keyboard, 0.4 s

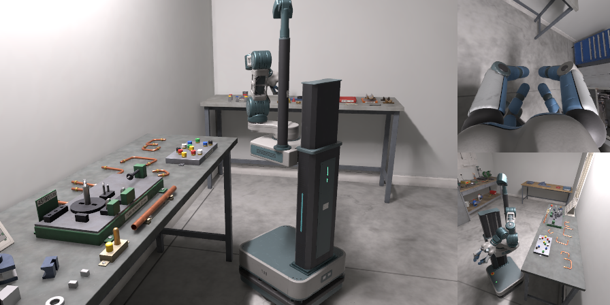R 334 329 2402, 60 65 46, 64 -6 -76, 32, tips 0 -26 157, 26 0 157, 0 26 157, -26 0 157. Base. Camera 606, -1 29 96, 100 2 0

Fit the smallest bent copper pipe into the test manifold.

B 46 5 12.3
